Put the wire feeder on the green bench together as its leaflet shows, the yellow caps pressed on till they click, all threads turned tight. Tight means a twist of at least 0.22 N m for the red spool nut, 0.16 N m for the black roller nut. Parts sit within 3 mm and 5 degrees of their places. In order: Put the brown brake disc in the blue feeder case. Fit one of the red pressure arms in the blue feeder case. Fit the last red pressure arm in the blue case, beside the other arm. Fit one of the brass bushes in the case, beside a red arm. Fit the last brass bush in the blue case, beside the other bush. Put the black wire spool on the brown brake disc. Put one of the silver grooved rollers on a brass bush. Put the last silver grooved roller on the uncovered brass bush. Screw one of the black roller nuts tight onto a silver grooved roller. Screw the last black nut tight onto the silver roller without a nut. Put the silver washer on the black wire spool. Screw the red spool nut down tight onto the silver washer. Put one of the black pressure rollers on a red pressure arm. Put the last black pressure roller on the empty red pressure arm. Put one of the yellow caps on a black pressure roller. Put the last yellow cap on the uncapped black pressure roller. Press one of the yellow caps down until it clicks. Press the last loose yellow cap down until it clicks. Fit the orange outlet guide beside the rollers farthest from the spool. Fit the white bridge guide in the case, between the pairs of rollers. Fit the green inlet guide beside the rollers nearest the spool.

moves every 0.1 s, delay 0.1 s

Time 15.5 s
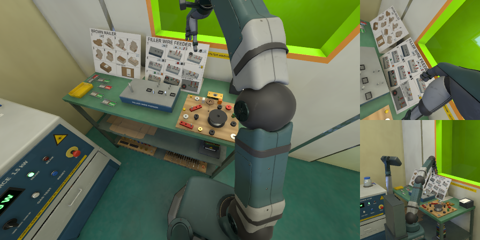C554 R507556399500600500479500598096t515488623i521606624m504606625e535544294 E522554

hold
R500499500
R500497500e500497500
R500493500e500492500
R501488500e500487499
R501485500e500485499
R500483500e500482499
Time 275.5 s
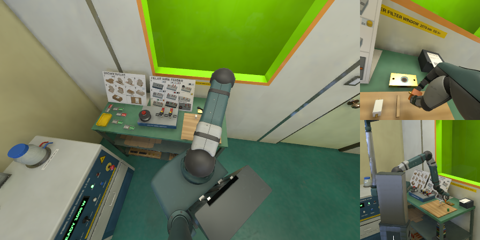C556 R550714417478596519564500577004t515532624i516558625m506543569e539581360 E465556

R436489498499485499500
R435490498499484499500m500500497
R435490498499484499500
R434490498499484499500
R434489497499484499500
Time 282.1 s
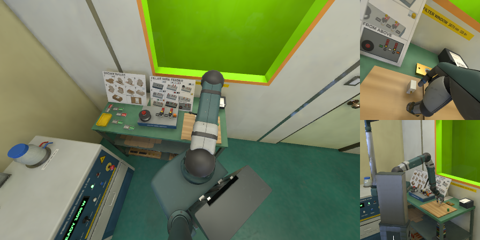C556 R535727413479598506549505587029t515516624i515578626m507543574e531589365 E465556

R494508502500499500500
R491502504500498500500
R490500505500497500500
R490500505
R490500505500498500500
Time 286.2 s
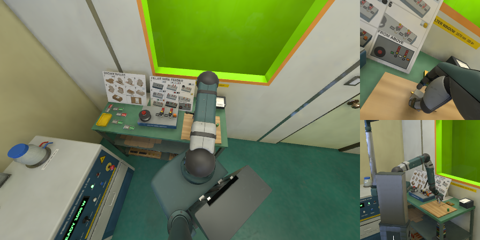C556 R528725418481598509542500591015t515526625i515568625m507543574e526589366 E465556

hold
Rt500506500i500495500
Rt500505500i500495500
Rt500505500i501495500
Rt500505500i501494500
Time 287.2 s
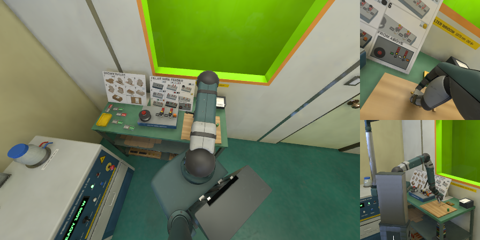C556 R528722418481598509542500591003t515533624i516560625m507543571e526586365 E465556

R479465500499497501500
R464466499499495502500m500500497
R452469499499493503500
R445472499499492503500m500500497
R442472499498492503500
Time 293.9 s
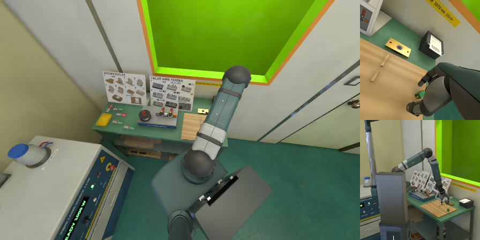C556 R567714393490598482547521586029t515516625i515578625m506543574e548573351 E465556

R506509500500501500500
R512518502500502500500
R516525503500503500500
R516526504
R510523502500502500500
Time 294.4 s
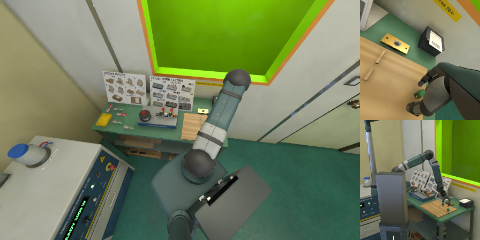C556 R572721394489598482550521584029t515516625i515578625m506543574e553582353 E465556

R505518500
R504511497501501499500
R505504494501501499500
R507500493500502500500
R508499494500503500500
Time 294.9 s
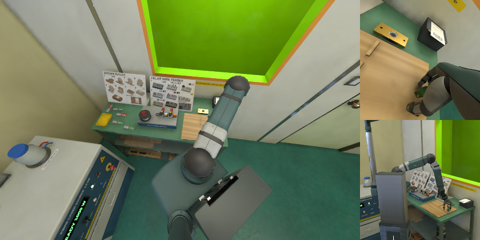C556 R575728394489598482551521583029t515516625i515578625m506543574e555587354 E465556

R509499494
R508500493500502500500
R507500492500502500500
R506500492500502500500
R505500491500502500500
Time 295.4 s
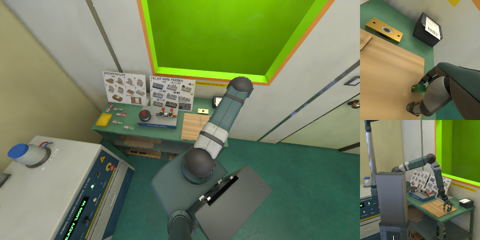C556 R579728390488598483555521581029t515516625i515578625m506543574e558586352 E465556

R503500490500502500500
R502500489500502500500
R501500490
R500500490500501500500
R499499491500501500500
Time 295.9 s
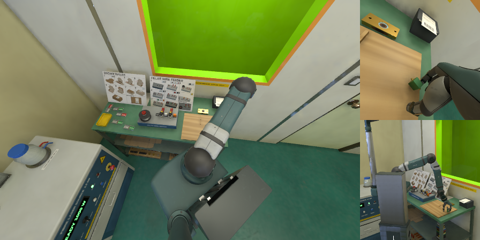C556 R580728386488598483557521579029t515516625i515578625m506543574e560585351 E465556

R502494495500501500500
R504488500500501500500
R504482502
R502480501
R501486500
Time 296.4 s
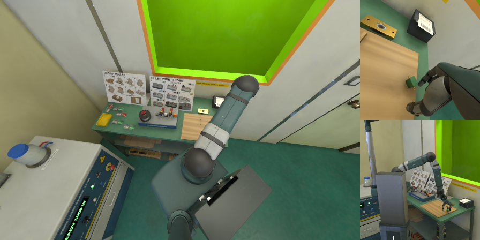C556 R581722384488598484559520578029t515516625i515578625m506543574e559579348 E465556

hold
hold
hold
R498488500501502500500t500507499i500490500
R495477500505506500500
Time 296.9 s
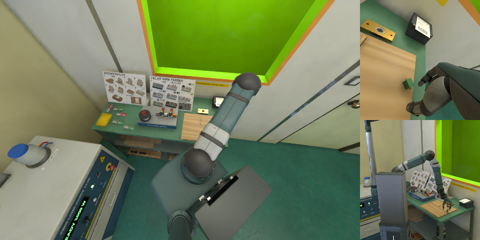C556 R582720384488598484559520578029t515516625i515578625m506543574e559578347 E465556

R486478501514515501500t500506500i500496500
R478488502522523503500t500504500i500497500
R477495502524523505500
R481498501521518505500
R488500500513510503500t501512497i501488497m500500498
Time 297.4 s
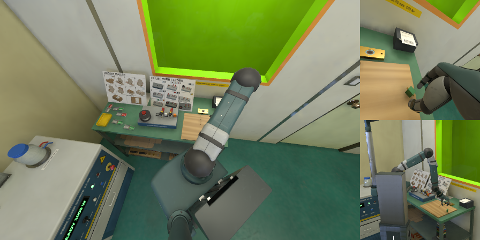C556 R574712386484597517580503561017t515524624i516569625m506543574e555574348 E465556

Rt500504499i500496499m500501500
R499500501501501501500t500511498i501490498m500500498
Rt499495502i499506502m500500501
R500500501500500500500m500500501
R500500501500500500500
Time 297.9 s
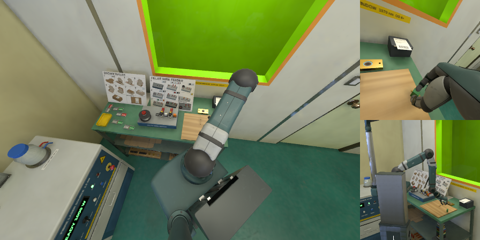C556 R571712386483595526583500555004t516533623i516561624m506543573e555575348 E465556

R505499503502503501500
R511499506504507502500t500499500
R516508509507510504500
R518518511507511504500
R515525508506508503500
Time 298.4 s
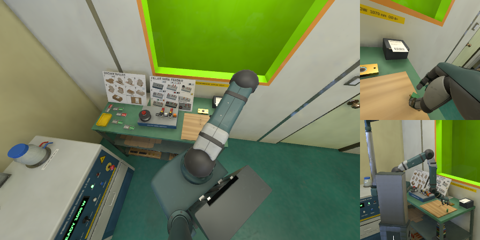C556 R575712389482593532587500549014t515526625i515567626m506544574e557577349 E465556

R509526504503504501500
R503524500
R501519499
R500512499
hold
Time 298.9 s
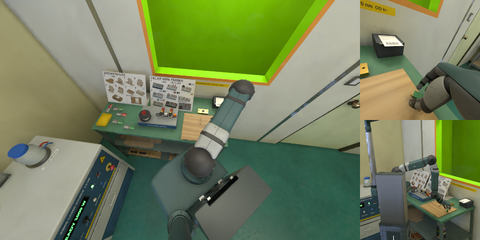C556 R579724391482591538591500542014t515526625i515567626m506544574e561590352 E465556

hold
hold
hold
Rt500506500i500494500
hold
Ri500494500
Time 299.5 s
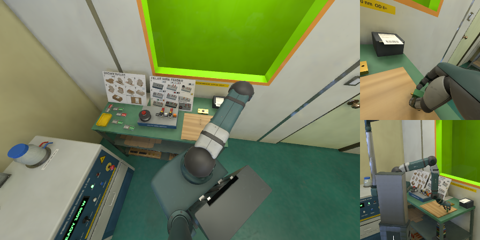C556 R579726391483591538591500542010t515529625i515565626m506544574e561591352 E465556

Rt500505500i500494500
Rt500505500i501494500
Rt500501499i500497499
R500500500t501505498i501494498m500500499
Rt501507497i501493497m500500497
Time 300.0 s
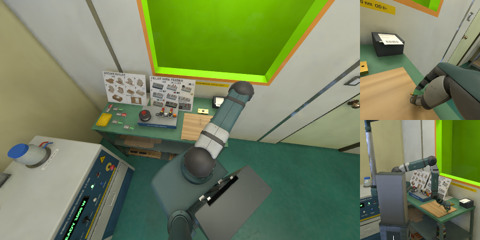C556 R579725391483591538591500542005t515532625i515560626m506544574e561591352 E465556

R500498501t501508498i501493498
R498488501m500500497
R491477502500499500500m500500497
R472475505500495501500m500500497
R454480509499490501500
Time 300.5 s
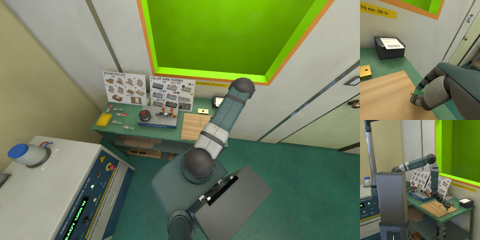C556 R577719392482591538590500543004t515533624i516559626m506544570e559587352 E465556

R443483512499487501500m500500497
R439484513499486501500
R438484514499485501500
R438484514499485501500m500500497
R437484514499485501500
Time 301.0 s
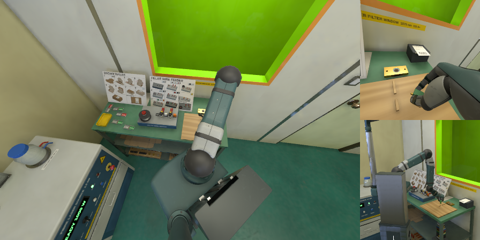C556 R548711397473591531578502563004t515533624i516559626m506544566e543577356 E465556

R436484513499485501500
R436483514499485501500
R436483514499485501500
R437484513499485501500
R436484513499486501500
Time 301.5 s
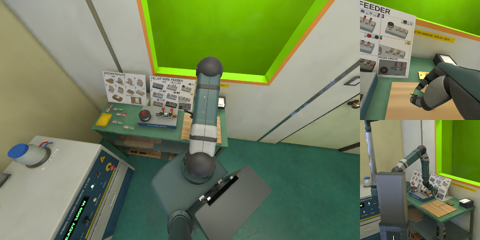C556 R514702404464591520557504582004t515533624i516559626m506544564e518567356 E465556

R436484513498486501500
R436484513498486501500
R436483513499486501500
R436483513499487501500
R437483513499487500500
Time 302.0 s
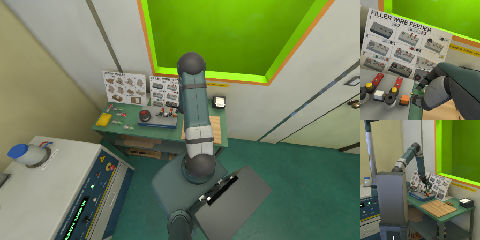C556 R486694410460591510537506593004t515533624i516559626m506544564e504562353 E465556

R437483513499488500500
R437483512499489501500
R437486512499490501500
R441498511499490500500
R448513510499491500500
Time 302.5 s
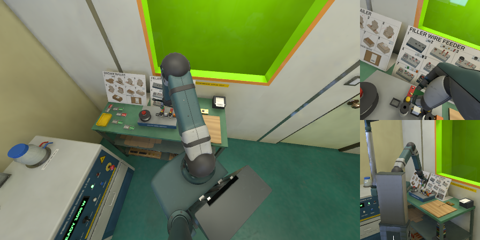C556 R455687417459591500518508598004t515533624i516559626m506544564e491560348 E465556

R465532506499495500500
R483545503
R496548500
R500541500501500500500
R501525500
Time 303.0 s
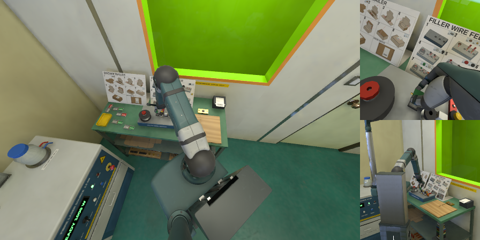C556 R443705419460591495511510599004t515533624i516559626m506544564e481575355 E465556

hold
hold
hold
R502504501
R502508501500501500500
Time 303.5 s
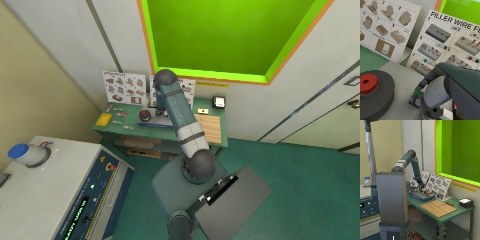C556 R443710419460591496511509599004t515533624i516559626m506544564e480581357 E465556

R502510501
R501508501
R501506500
hold
R500500500
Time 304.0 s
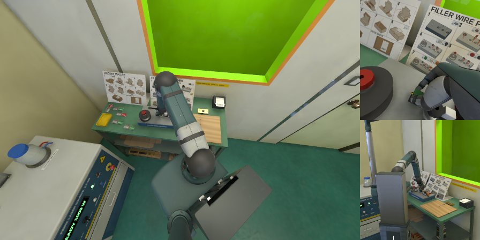C556 R443713419460591496512509599004t515533624i516559626m506544564e480584359 E465556

hold
hold
hold
Rt500503499i501496499
Rt500501500i500499500
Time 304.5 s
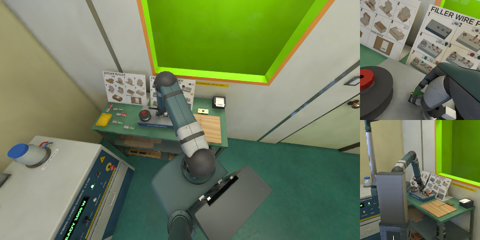C556 R443713419460591496512509599004t515533624i516559626m506544564e480584359 E465556

Rt500498500i500502500
Rt500496500i499504500
Rt500494500i499507500m500500502
Ri499506499
Rt500498500i500503499m500499507
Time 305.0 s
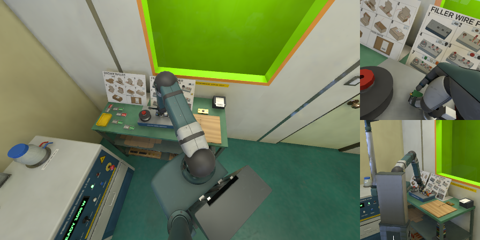C556 R443713419460591496512509599012t515528624i515565626m506544565e480584359 E465556

Rm500500505
R500492500t500501500m500500504
R500479500m500501503
R506465495499499498500
R515457486497496494500m500500502
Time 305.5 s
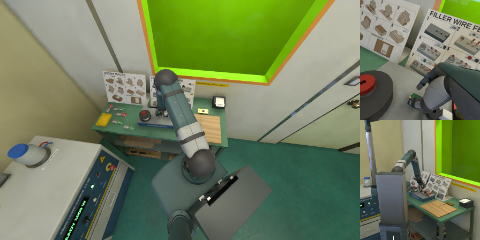C556 R444708419460591496512509599013t515527624i515567625m507544572e480581357 E465556

R523453480496494492500m500500502
R527452476495492490500
R529452474494492490500
R530452473494491490500
R531452473493491490500
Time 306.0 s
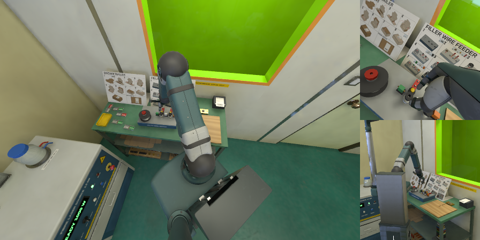C556 R458681406476596485501516599013t515527624i515567625m507544574e491553341 E465556

R531452474493491490500
R528456476493492491500
R524463480494493493500
R516475486495496495500
R508488493
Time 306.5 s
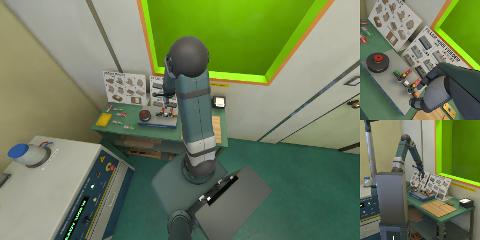C556 R471661395491596474492525596013t515527624i515567625m507544574e500539324 E465556

hold
hold
hold
hold
hold
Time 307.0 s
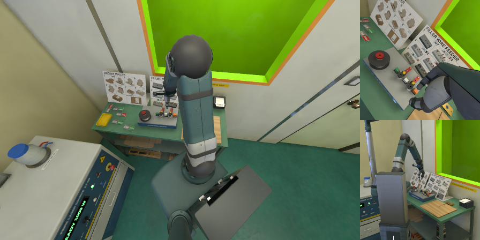C556 R472661394492596473492527596013t515527624i515567625m507544574e500539324 E465556

hold
hold
hold
hold
hold
